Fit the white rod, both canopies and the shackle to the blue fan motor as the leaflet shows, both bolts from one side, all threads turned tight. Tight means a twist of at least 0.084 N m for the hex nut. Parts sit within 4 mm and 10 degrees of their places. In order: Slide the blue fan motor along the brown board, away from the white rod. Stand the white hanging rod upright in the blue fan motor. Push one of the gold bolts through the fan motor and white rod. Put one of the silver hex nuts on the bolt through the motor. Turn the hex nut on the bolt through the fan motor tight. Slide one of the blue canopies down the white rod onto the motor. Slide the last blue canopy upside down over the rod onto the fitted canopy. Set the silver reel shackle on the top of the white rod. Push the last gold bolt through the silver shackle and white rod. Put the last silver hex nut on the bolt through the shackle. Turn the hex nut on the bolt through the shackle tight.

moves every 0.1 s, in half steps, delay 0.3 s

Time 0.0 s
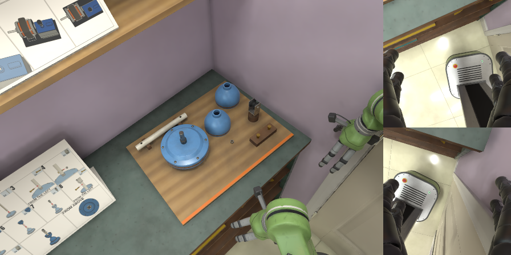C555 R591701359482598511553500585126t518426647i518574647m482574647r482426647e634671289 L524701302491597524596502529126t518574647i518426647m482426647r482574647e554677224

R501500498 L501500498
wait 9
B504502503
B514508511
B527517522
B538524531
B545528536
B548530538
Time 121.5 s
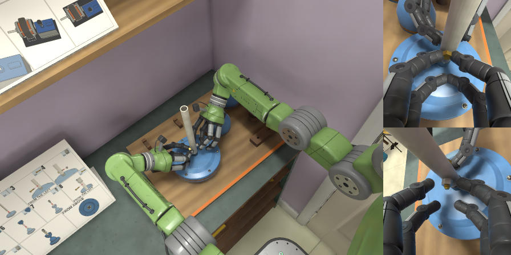C555 R482706373458563434444539573028t518476646i518520646m482518646r482482646e556659354 L470707365572555542560481422006t518510646i518488646m482496645r482505644e479669283

R502498499 Li503541470
R502498499505500503500 Li503541470
R499498498520500515500 Li503541470
R499498498533500525500r500501500 Li503541470
R500498497538500529500t500505499i500492498m500492498r500508498 Li503541471
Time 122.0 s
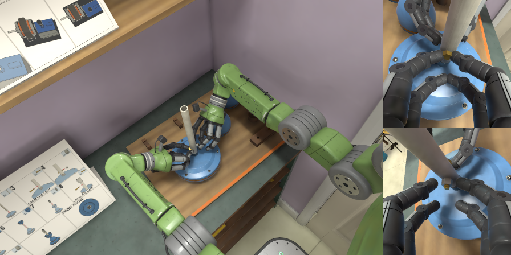C555 R482706373458563434444539573023t518481646i518520646m482520646r482481647e556659354 L470707365572555542560481422006t518510646i518488646m482496645r482505644e479669283

R500498497533500525500t500501500i500499500m500499500r500501500 Li503541470
R500498497518500514500t500504500i500496500m500496500r500504500 Li503541470
Rt500503501i500497501m500498501r500503501 Li503541470
Rt500504501m500497501 L500500500i503541470
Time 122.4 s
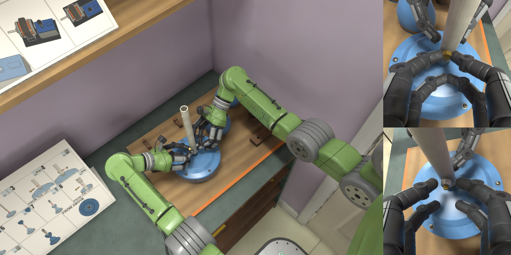C555 R482706374448568448440514579020t518482646i518518646m482518646r482483646e562666346 L470707365572555542560481422006t518510646i518488646m482496645r482505644e479669283

Rt500505500i500496500m500496500r500505500 Li503541470
Rt500506500i500495500m500495500r500505500 Li503541471
Rt500500499i500499500m500495500r500505500 Li503541470
Rm500495500r500505500 Li503541470
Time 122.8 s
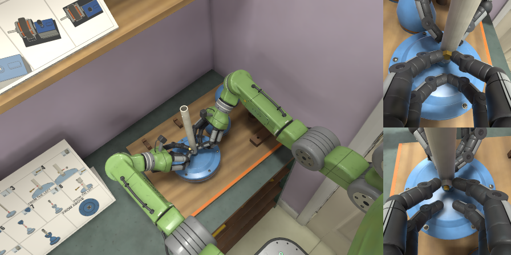C555 R481706374444569454439504579012t518486647i518514647m482515647r482487647e565669343 L470707365572555542560481422006t518511646i518489646m482496645r482505644e479669283

Rt500500499i500500499m500495500r500505500 Li503541470
R502500499m500495500 Li503541470
Rt500511495i500484493m500486493r500514492 Li503541470
Rt500522489i500468483m500471482r500529481 Li503541470
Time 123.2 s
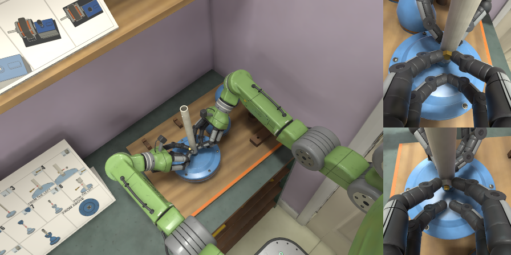C555 R482706374444569453439504579011t518486647i518514647m482509647r482493647e565669343 L470707365572555542560481422006t518511646i518489646m482496645r482505644e479669283

Rt500530482i500458471m500461469r500539468 Li503541470
Ri500459472m500462471r500538470 Li503541470
R502498499496500498500 Li503541470
R502498499489500493500 Li503541470
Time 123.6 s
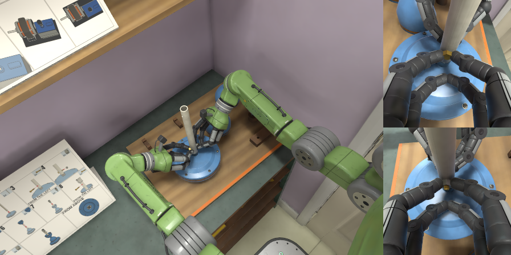C555 R481706374444569453439504579007t518488646i518511646m482506646r482496646e565669343 L470707365572555542560481422006t518511646i518489646m482496645r482505644e479669283

R502498499482500486500 Li503541470
R502498499473498478500 Li503541470
R502498499470498478500 Li503541470
R503500498474500480500 Li503541470
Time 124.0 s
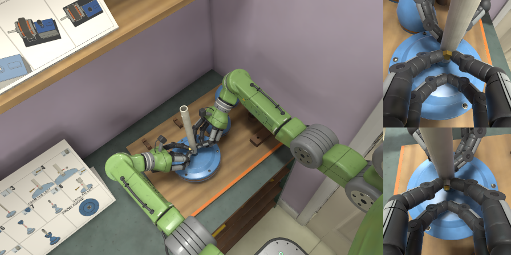C555 R482706374446568450440511579006t518489646i518511646m482505645r482496645e564668344 L470707365572555542560481422006t518511646i518489646m482496645r482505644e479669283

R503500498482500484500 Li503541471
Li503541471
Li503541470
Li503541471
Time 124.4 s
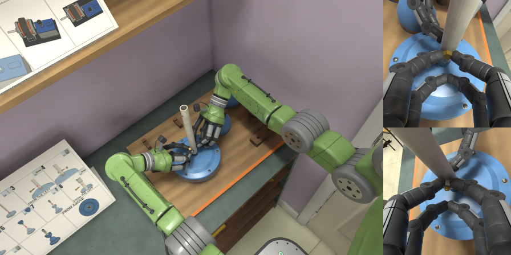C555 R482705374456564437443535574004t518490645i518510646m482505645r482496645e558660352 L470707365572555542560481422006t518511646i518489646m482496645r482505644e479669283

Li503541470
R503504495498500497500 Li503541470
R503504495489500493500 Li503541470
R502504496483498488500 Li503541471
R502504496478498482500 Li503541470
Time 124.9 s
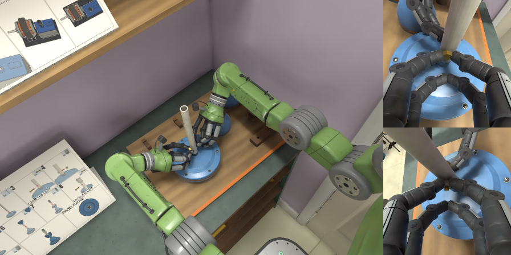C555 R482705374458563435444538574004t518490645i518510646m482505645r482496645e556658354 L470707365572555542560481422006t518511646i518489646m482496645r482505644e479669283

R502506493475500479500 Li503541470
R502504493478500482500 Li503541470
R502504493484498487500 Li503541470
Li503541470
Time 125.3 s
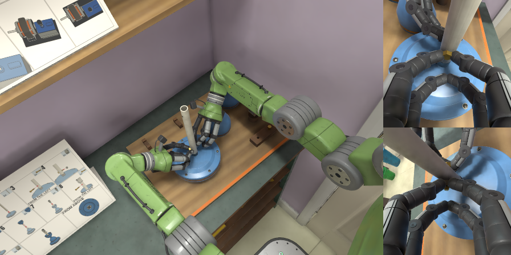C555 R482704374464557427448553567002t518491644i518509645m482505645r482496645e552654359 L470707365572555542560481422006t518511646i518489646m482496645r482505644e479669283

R503504490499500496500 Li503541470
Li503541470
Re500538497 Li503541470
R501506492t501524486 Li503541470
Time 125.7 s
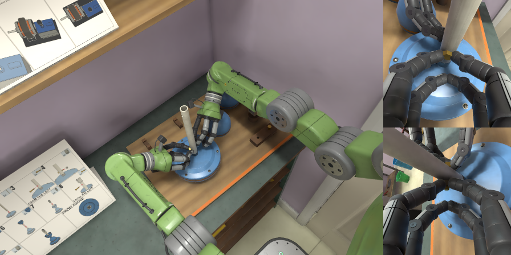C555 R482704374468553421452563562002t517491644i518510646m482505645r482496645e549651364 L470707365572555542560481422006t518511646i518489646m482496645r482505644e479669283

Li503541470
Li503541470
Rt500520488i500462473m500465473r500536473 Li503541470
Rt500510495i500476485m500479486r500521486 Li503541470
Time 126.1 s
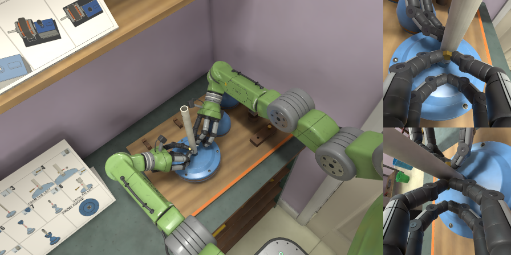C555 R482704374468553422453563562000t518495643i518510646m482505645r482496645e549651364 L470707365572555542560481422006t518511646i518489646m482496645r482505644e479669283

Rt500494502i500498497m500502498r500497498 Li503541470
Rt500486504i500509500m500513501r500485501 Li503541470
Rt500485504i500511501m500513502r500485502 Li503541470
Rt500486504i500512502 Li503541470
Rt500496501i500506501 Li503541470
Rt500501500i500501500 Li503541470
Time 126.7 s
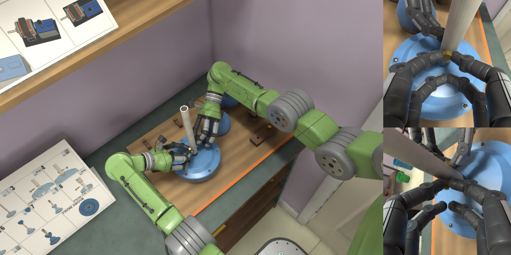C555 R482705373468553421453563562011t518486645i518513645m482512645r482489645e549651364 L470707365572555542560481422006t518511646i518489646m482496645r482505644e479669283

Ri500499500 Li503541470
Li503541470
Ri500499500 Li503541470
Li503541470
Li503541470
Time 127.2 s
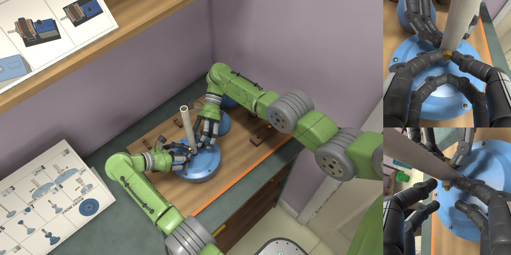C555 R482705373468553421453563562025t518480647i518521646m482519647r482481647e549652363 L470707365572555542560481422006t518511646i518489646m482496645r482505644e479669283

R502500499507500505500t500501500m500499500r500501500 Li503541470
R502502499522502518500t500505498i500493498m500493498r500507498 Li503541470
R505502496537504527500t500501500i500499500m500499500r500501500 Li503541470
R505500493542504531500i500499500 Li503541470
R503500495540504532500i500502501 Li503541470
R502502496540504532500 Lt500472484i503542470
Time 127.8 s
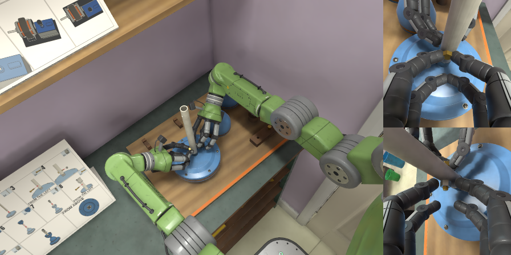C555 R482706373463559428449551569018t518483646i518517646m482516646r482484646e551655360 L469707365572555542560481422006t518511646i518489646m482496645r482505644e479669283

R502502499534504527500t500504500i500497500m500496500r500504500 Li503542470
R502500499518502514500t500505500i500496500r500505500 Li503541470
Rt500505500i500496500m500495500r500505500 Li503542470
Rt500505500i500496500m500495500r500505500 Li503542470
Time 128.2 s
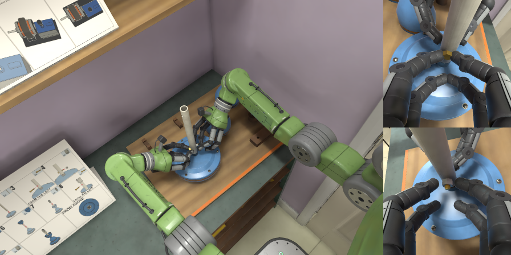C555 R482706373446568450444515581020t518482647i518518646m482517646r482482647e563668345 L470707365572555542560481422006t518511646i518489646m482496645r482505644e479669283

Rt500505500i500496500m500495500r500505500 Li503541470
Rt501500500i500501500m500495500r500505500 Li503541470
Ri500501500m500495500r500505500 Li503541470
Rt500499499m500495500r500505500 Li503541470
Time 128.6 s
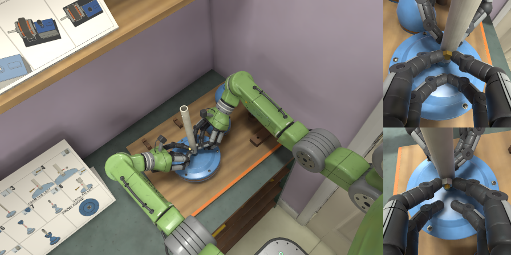C555 R482706373443568454444509582010t518488647i518514647m482512647r482488647e565670342 L469707365572555542560481422006t518511646i518489646m482496645r482505644e479669283

Rt500506498i500493498m500495498r500505498 Li503541470
Rt500517492i500477489m500480488r500520488 Li503541470
Rt500527485i500463478m500467476r500534476 Li503541470
Rt500530482i500459472m500463471r500537471 Li503541470
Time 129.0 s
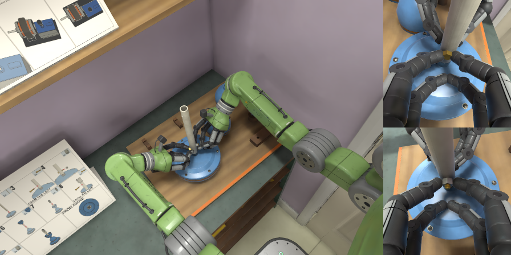C555 R482706373443568453444509582012t519487647i518515647m482507647r482493647e565670342 L470707365572555542560481422006t518511646i518489646m482496645r482505644e479669283

R502498499497500500500i500460473 Li503541470
R502498499491500495500 Li503541470
R502498499483500488500m500464473 Li503541470
R502498499475500481500 Li503541470
R502498499471500480500 Li503541470
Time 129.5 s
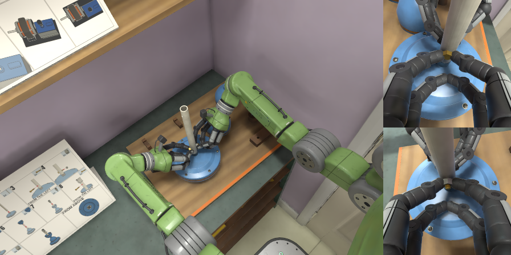C555 R482706373443568453444510582006t519490646i518513646m482504645r482495645e565670342 L469707365572555542560481422006t518511646i518489646m482496645r482505644e479669283

R502498499476500483500 Li503541470
R503498498483500488500 Li503541470
Re488514514 Li503541470
Re492520506 Li503541470
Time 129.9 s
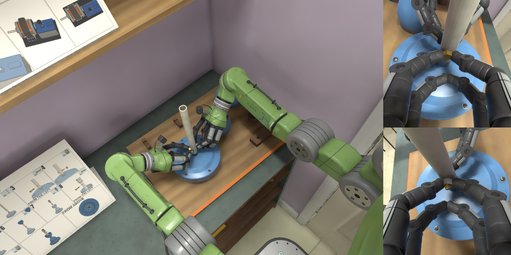C555 R482706373451565442446530579006t518490646i518513646m482504645r482495645e560664349 L469707365572555542560481422006t518511646i518489646m482496645r482505644e479669283

Re497518505 Li503541470
R503500498499498498500 Li503541470
Li503541470
Li503541470
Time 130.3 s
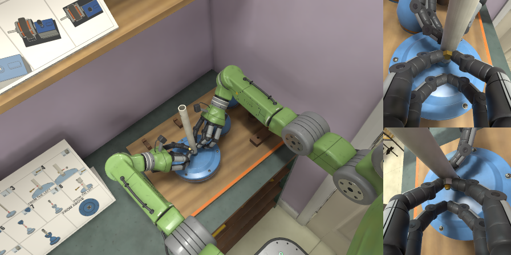C555 R482706373454563437448539576006t518490646i518512645m482504645r482495645e559663351 L469707365572555542560481422006t518511646i518489646m482496645r482505644e479669283

Li504541470
Li504541470
Rt501519490i500474487m500476486r500524486 Lt499482491i503527485m500524485r500476486
Rt500503498i500495498m500495498r500505498 Lt500497499i501505498m500505498r500495498
Rt500499500i500501500m500501500r500499500 Lt500501500i500499500m500499500r500501500
Rt500499500i500501500m500501500r500499500 Lt500501500i500499500m500499500r500501500
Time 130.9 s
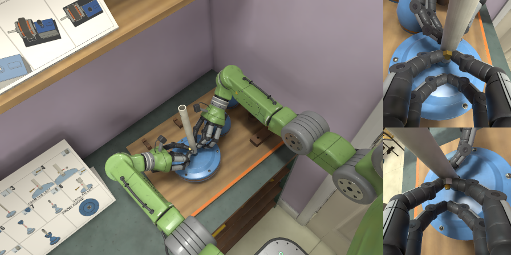C555 R482706373455563437448539576006t518490646i518512645m482504645r482495645e558662352 L470707365572555542560481422006t518511646i518489646m482496645r482505644e479669283

Rt500499499i500502500m500501499r500499499 Lt500501500i500499500m500499500r500501500
Rt500498499i500502500m500502499r500499499 Lt500502499i500498499m500499499r500502499
Rt500493500i500507500m500510500r500490500 Lt500507500i500493500m500490500r500509500
Rt501491500i500509500m500513501r500488501 Lt500509500i500493500m500488501r500511501
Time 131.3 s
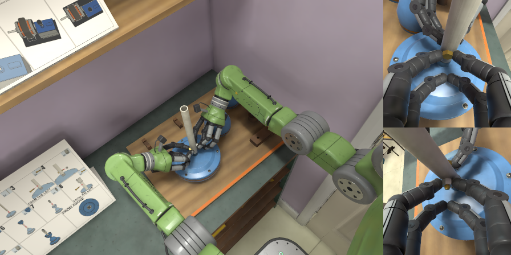C555 R482706373455563436448539576012t518487647i518515646m482507646r482493646e558662352 L469707365572555542560481422011t518514646i518487647m482493646r482508645e479669283

Rt501494500i500506500r500489501 Lt500505500m500489501
Rt501498500i500502501m500507501r500493501 Lt500501500i500498500r500506501
Ri500499501
hold
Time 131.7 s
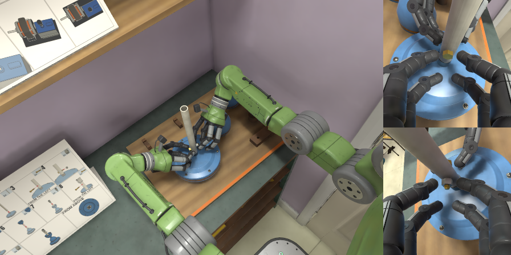C555 R482706373455563436448540575026t518479646i518522646m482517646r482484646e558662352 L469707365572555542560481422025t518521646i518481646m482484646r482516646e479669283

hold
Lm500499500
R504496502 L499496496
R509488508 L490490490
R516478518503502500500t500495500i500505500m500505500r500495500 L480480485503502500500t500505500i500495500m500494500r500506500
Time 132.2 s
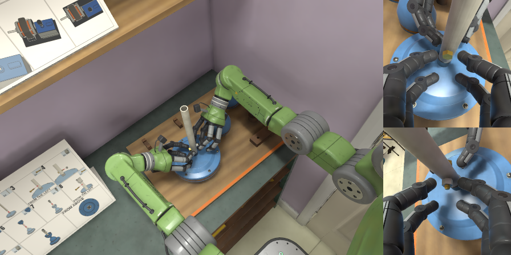C555 R482706373455563436448540575027t519479646i518522647m482521646r482479646e558662352 L469707365572555542560481422026t518521646i518480647m482481646r482520646e479669283

R524474527506510501500t500489500i500510500m500511500r500489500 L472470484508506504500t500510500i500489500m500488500r500511500
R526472533511520501500t500485500i500515500m500515500r500485500 L472464487519510511500t500514500i500485500m500485500r500515500
R524472537521536501500t500483500i500517500m500518500r500482500 L479462496535518521500
R519470541527550502500t500483500i500518499m500518500r500482500 L490462503547526527500
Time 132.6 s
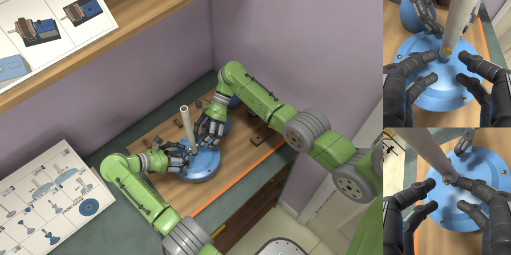C555 R485703376454564438449538577032t519476646i518524647m482524646r482477646e559661352 L466704363572555542559483421031t518524646i518477647m482477646r482523646e478668283

R514458547529556505500t500483500i500519499m500519500r500481500 L492462506550528532500
R508448555527556509500t500483500i500519500m500518500r500481500 L490462510553528535500
R501446560524558511500t500486500i500515500m500515500r500485500 L489464511551528536500
R500454558524560514500 L489464511551528536500
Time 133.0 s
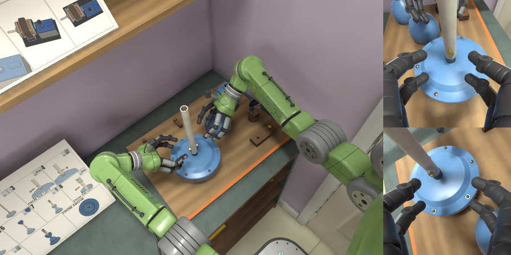C555 R489697386439571465475524594073t519455647i518544647m482544647r482456647e568664345 L462696363570554547547515413055t518536646i518464647m482465646r482535646e476667282

R504470550523560520500 L490464510550528537500
R510490538524558524500 L491464507548528538500
R517514522523554525500 L492462503548528541500
R523532510521550527500 L494462502546528542500
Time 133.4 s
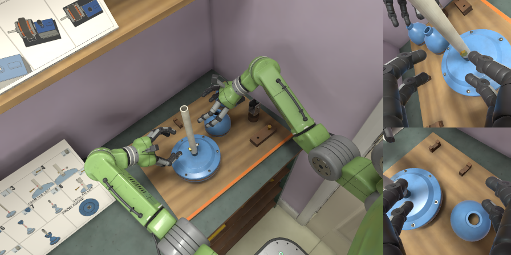C555 R489686400426567509517506598106t519439647i518561647m482561647r482439647e574669335 L459689366566553553518558420056t518536646i518464646m482464646r482536646e475668282

R529548498521544527500 L494462502545528544500
R534560488520538525500 L494462499543528545500
R538568480520534525500 L496460495543528545500
R539568475519530524500 L498460491540528545500
